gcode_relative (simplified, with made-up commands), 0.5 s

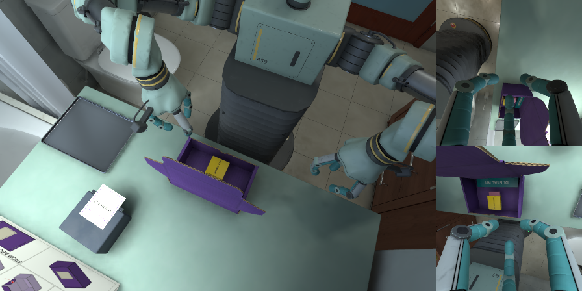R 460 -154 206, 1 26 -97, -53 -82 -23, 43, tips 0 -30 146, 26 15 147, -26 15 146. L 434 217 177, 8 -18 -98, 79 61 -4, 44, tips 0 30 147, 26 -15 147, -26 -15 147. Base. Camera 702 17 745, -38 -11 -92, -37 93 4

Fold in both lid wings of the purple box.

T1 G91 G1 X85.0 Y-35.8 Z12.6 A0.1 B1.3 C-0.9 S43.8
T2 G91 G1 X52.1 Y-52.2 Z35.5 A2.1 B-6.5 C-38.9 S43.5
